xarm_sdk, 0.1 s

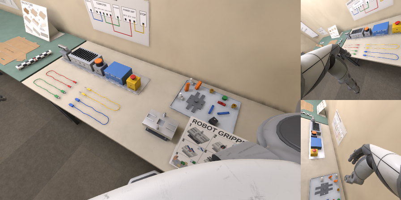R 536 -429 618, 0 0 -100, 100 0 0, 49, tips 13 18 134, 26 83 135, 6 83 135, -11 43 72. L 472 398 373, 0 0 -100, -100 0 0, 104, tips 9 10 133, 25 -112 135, 6 -113 135, -11 -113 131. Base. Camera 122 -23 731, 56 -18 -81, -30 -95 0
right.set_servo_cartesian([535.9, -428.6, 617.5, -179.8, 0.0, 90.0])
right.set_gripper_position(401)
right.move_thumb(13.3, 18.1, 133.8)
right.move_index(25.6, 83.3, 135.3)
right.move_middle(6.4, 83.0, 134.9)
right.move_ring(-10.8, 43.3, 71.6)
left.set_servo_cartesian([472.0, 398.0, 372.9, 180.0, 0.0, -90.0])
left.set_gripper_position(850)
left.move_thumb(8.8, 9.9, 133.1)
left.move_index(24.9, -112.4, 134.9)
left.move_middle(6.5, -112.6, 135.3)
left.move_ring(-11.3, -113.2, 131.3)
base.move(0.0, 0.0, 0.0)

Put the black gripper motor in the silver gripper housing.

right.set_servo_cartesian([536.1, -428.5, 617.6, -179.9, -0.1, 90.0])
right.move_thumb(13.7, 18.0, 133.8)
right.move_index(25.6, 83.5, 135.3)
right.move_middle(6.4, 83.1, 134.9)
right.move_ring(-10.8, 43.3, 71.1)
left.set_servo_cartesian([472.2, 398.2, 372.8, 179.9, 0.1, -90.0])
base.move(-5.5, -2.1, 1.2)
